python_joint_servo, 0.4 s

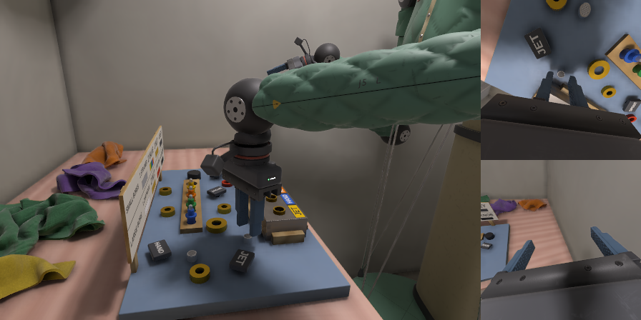R joints -6 8 -24 141 -26 -70 5, 595 -126 300, 93 -6 -37, 7 -94 34, 110. L joints 17 65 -38 106 61 -79 71, 612 512 61, 0 0 -100, 65 -76 0, 30. Torso joints 885. Camera 577 941 322, 11 -94 -31, -99 -12 1
right.servo_j([-0.111, 0.146, -0.412, 2.455, -0.449, -1.216, 0.082])
right.gripper.move(0.110)
left.servo_j([0.295, 1.140, -0.667, 1.844, 1.067, -1.376, 1.242])
left.gripper.move(0.030)
torso.move(0.885)

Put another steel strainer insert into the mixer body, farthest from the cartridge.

left.servo_j([0.288, 1.124, -0.676, 1.821, 1.052, -1.359, 1.230])
